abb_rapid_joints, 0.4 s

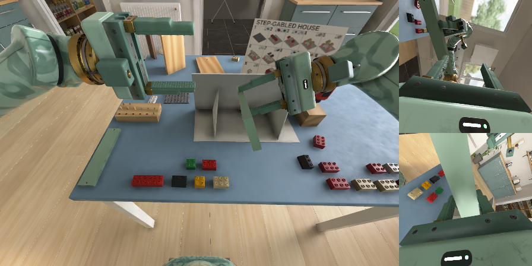R joints 71 56 -45 116 -79 72 55, 465 -110 267, 1 90 -43, 42 39 82, 49. L joints 85 52 -59 126 144 -32 56, 420 19 375, 0 -100 -1, -1 -1 100, 76. Torso joints 232. Base. Head 0 50. Camera 190 0 481, 64 0 -77, 0 -100 0
T_ROB_R: MoveAbsJ [71.3,55.5,-44.9,115.7,-79.1,72.2,54.5], vmax, fine, tool0;
T_ROB_R: g_MoveTo 49.0;
T_ROB_L: MoveAbsJ [84.6,52.2,-58.6,126.0,144.0,-32.4,56.2], vmax, fine, tool0;
T_ROB_L: g_MoveTo 76.1;
Set_torso [232.0];
Set_base [0.0,0.0,0.0];
Set_head [-0.1,50.1];

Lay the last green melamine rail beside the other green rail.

T_ROB_R: MoveAbsJ [68.3,49.6,-38.4,115.8,-73.7,64.6,45.5], vmax, fine, tool0;
T_ROB_R: g_MoveTo 39.0;
T_ROB_L: MoveAbsJ [87.0,49.4,-61.7,125.8,140.0,-28.7,57.8], vmax, fine, tool0;
